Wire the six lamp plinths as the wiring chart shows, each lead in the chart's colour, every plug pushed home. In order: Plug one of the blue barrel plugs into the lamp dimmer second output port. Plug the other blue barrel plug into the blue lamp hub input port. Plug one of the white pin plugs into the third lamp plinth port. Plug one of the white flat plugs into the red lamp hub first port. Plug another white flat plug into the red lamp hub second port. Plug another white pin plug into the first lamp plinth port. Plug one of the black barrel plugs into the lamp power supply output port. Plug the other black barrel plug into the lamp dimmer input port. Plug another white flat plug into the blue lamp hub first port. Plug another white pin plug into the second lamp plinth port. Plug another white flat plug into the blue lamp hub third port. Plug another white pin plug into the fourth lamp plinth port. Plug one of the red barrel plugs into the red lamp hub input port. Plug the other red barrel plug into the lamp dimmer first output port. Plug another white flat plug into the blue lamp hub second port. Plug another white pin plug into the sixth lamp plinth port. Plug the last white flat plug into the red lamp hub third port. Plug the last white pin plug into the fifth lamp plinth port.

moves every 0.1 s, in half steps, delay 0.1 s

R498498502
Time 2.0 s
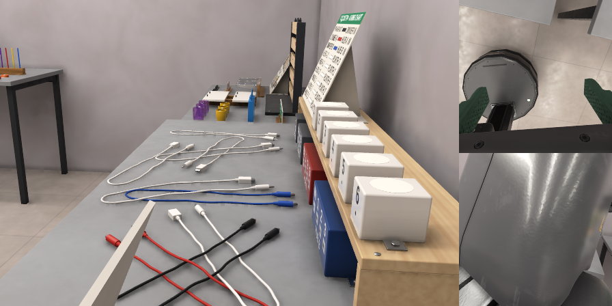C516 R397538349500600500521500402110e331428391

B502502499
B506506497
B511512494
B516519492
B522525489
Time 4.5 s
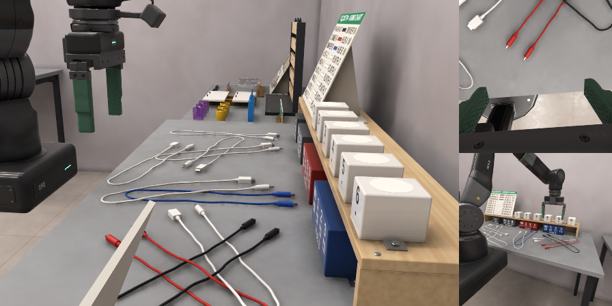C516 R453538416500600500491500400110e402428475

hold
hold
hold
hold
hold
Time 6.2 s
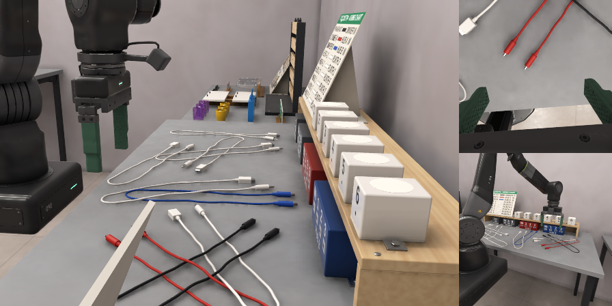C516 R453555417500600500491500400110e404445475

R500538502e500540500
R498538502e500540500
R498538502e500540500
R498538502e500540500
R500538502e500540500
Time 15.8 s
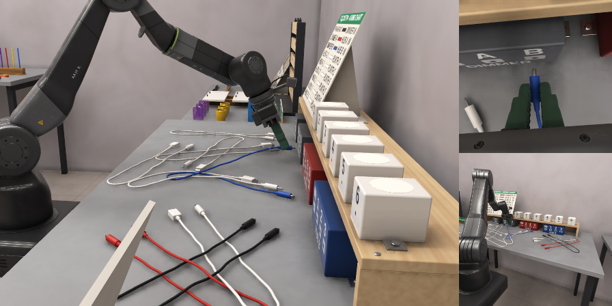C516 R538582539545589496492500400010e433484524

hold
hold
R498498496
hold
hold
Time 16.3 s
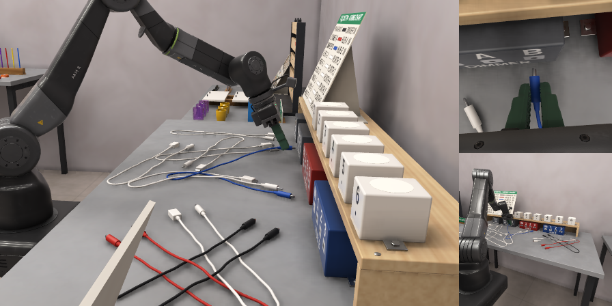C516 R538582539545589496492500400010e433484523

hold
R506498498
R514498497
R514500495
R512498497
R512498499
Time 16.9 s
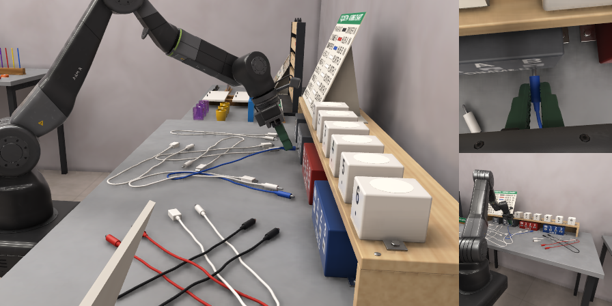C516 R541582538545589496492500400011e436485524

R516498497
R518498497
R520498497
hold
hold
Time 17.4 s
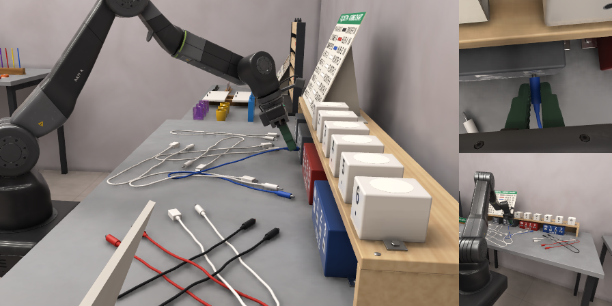C516 R544582538544590496492500400011e438487524

R498498498
R492498500
R490498499
hold
hold
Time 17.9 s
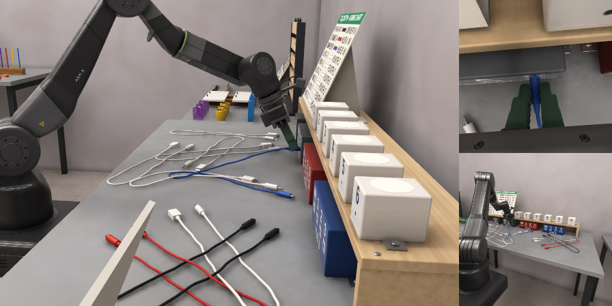C516 R544582538546589496492500400010e437487524

hold
R496496498
R498496498500500502512
R500496500
hold
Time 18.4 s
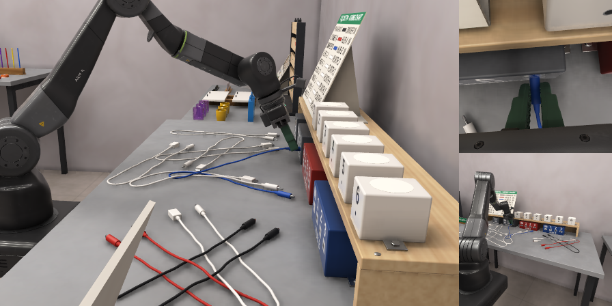C516 R544582538545589496492499400010e437487524

hold
hold
R498500498
R496496498
R488478497
R478460495500502500500
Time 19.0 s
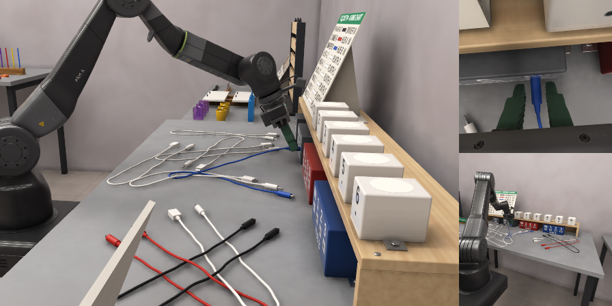C516 R543581538545589496492500400022e436486523

R471456472500508500500
R469466446500514500500
R470480414500520500500
R474492390500526500500
R474496380500528500500
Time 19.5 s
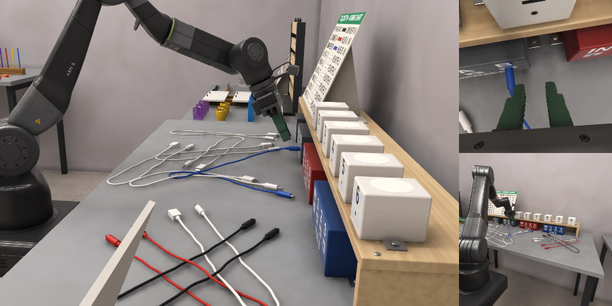C516 R535573521544589489476500403022e428479516

R472498378500528500500
R472498378500530500500
R472498378500530500500
R474498384498528500500
R475500399498524500500
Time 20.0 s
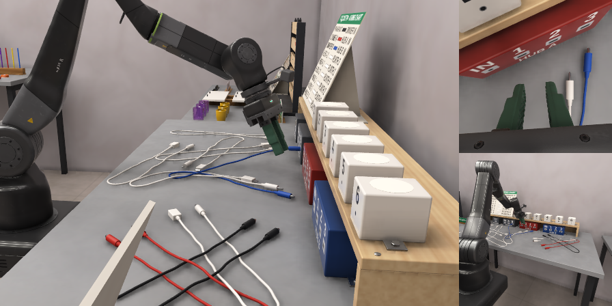C516 R529573490540589479453500412022e425475504

R482510429500518500500
R490516459500510500500
R495512484498504500500
hold
R498498500
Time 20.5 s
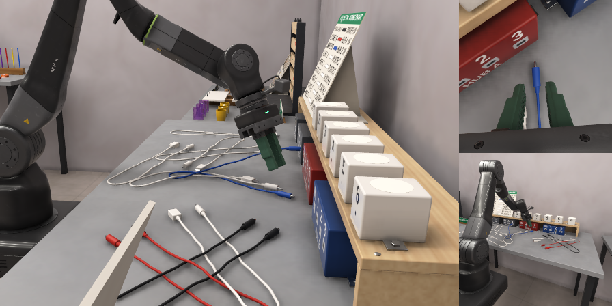C516 R525576477537589474443500418022e425476501

hold
hold
hold
R498500502
hold
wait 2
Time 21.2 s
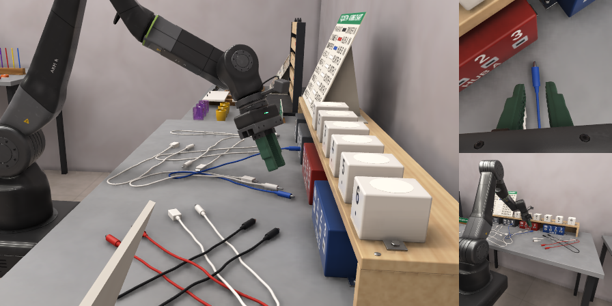C516 R525576477537589474443500418022e426476501

R506518494
R513536491
R517548489
R513546491
R508538494
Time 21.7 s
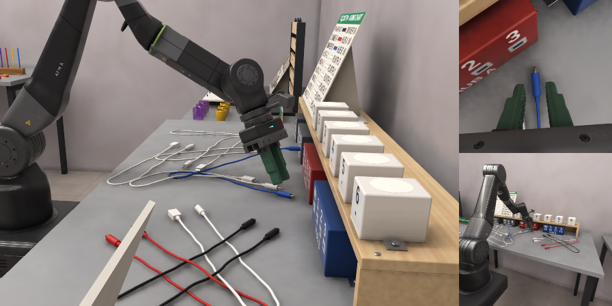C516 R529585475537589474443500418022e433480501

R502528498
R498514498
hold
hold
R500498500500500500485
hold
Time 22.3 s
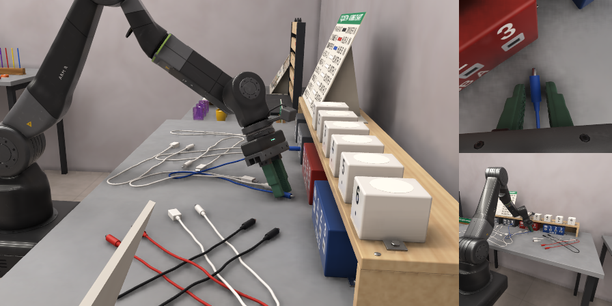C516 R529589474537589474443500418022e435481500

hold
hold
R498494500
R496480502
R494464504
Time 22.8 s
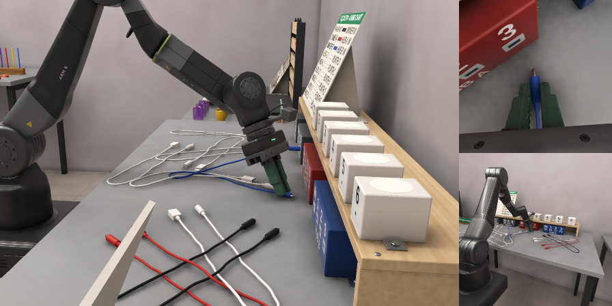C516 R529589474537589474443500418010e434481500

R494458504
R494464504
R494480502
hold
hold
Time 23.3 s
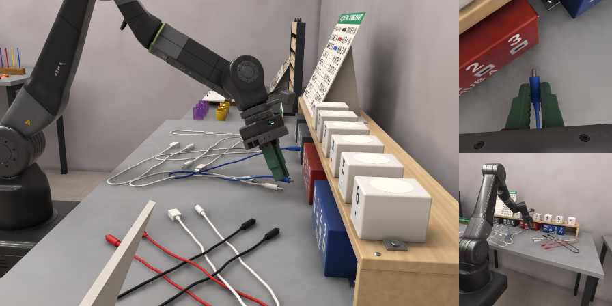C516 R528581475537589474443500418010e430478501

hold
hold
R497496484500492500500
R494494464500484500500
R491492441500474500500
R490490423500464500500
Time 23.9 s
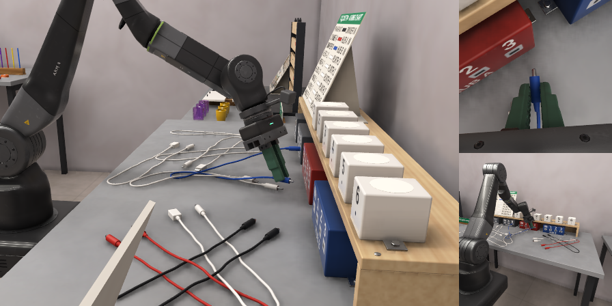C516 R528580470539589477451500413010e429477497

R489486407500458500500
R489486403500458500500
R498496416500462500500
R509508434500468500500
R518516461500482500500
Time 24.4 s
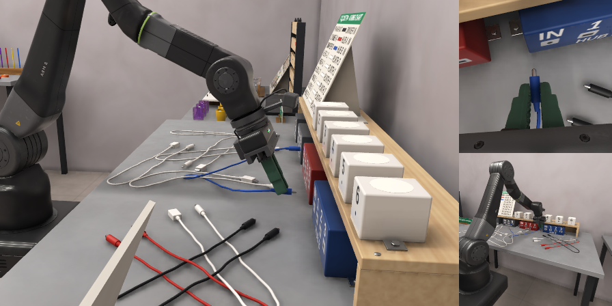C516 R526578446545589494486500401010e429479483

R519518483498494500500
R512512497498498500500
hold
hold
hold
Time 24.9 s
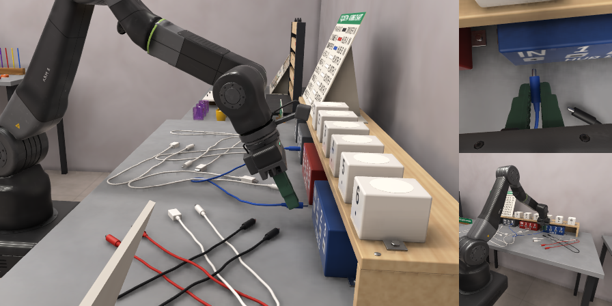C516 R530582442545589496491500400010e433481481

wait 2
R506500500
R516500499
R520500497
R520498499500498500500
R518496499
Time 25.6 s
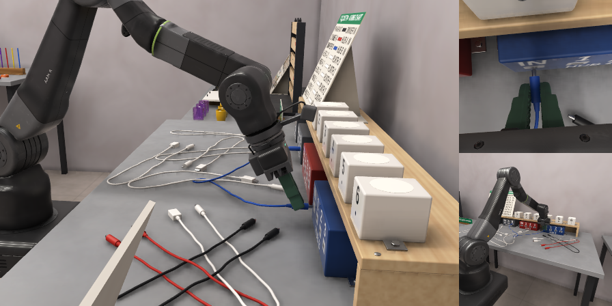C516 R533582441545589496492500400010e436483480

R522496499
hold
hold
R500496502
R492498502
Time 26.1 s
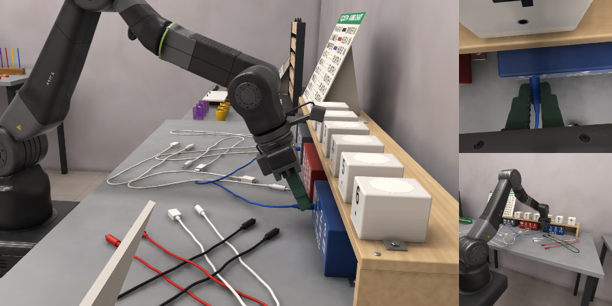C516 R535582441544590496492500400010e437484480

R490498501
hold
hold
R496496502
R500496502500500502512
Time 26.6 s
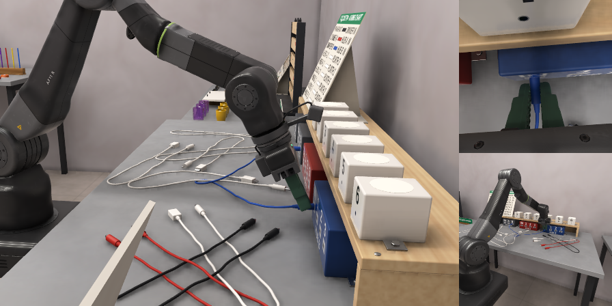C516 R535582441546589496492500400010e436484480

hold
hold
hold
R498496502
R488480501
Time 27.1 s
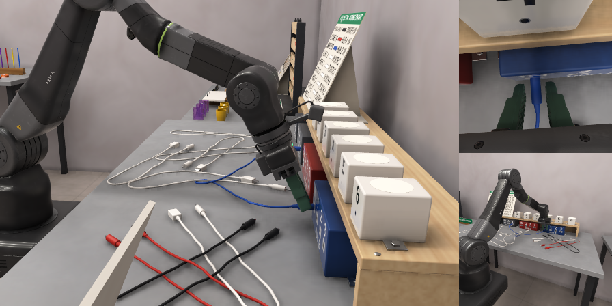C516 R535582441545589496492500400022e437484481

R478462507500502498500
R473456527500506498500
R473464551500512500500
R478478581500520500500
R479492603500526500500
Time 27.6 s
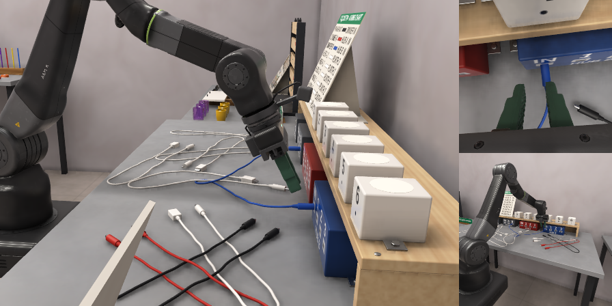C516 R530573449545589493485500401022e427477488

R478498611500530500500
R478498611500530500500
R480498605500528500500
R483502595502524500500
R486512567502518500500
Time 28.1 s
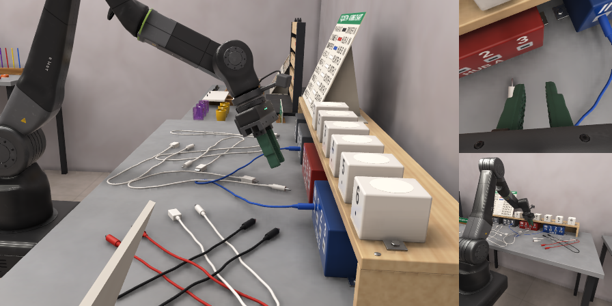C516 R525573479541589481459499409022e422474502

R490518536500510500500
R495512514
R498502504
hold
hold
R506516494
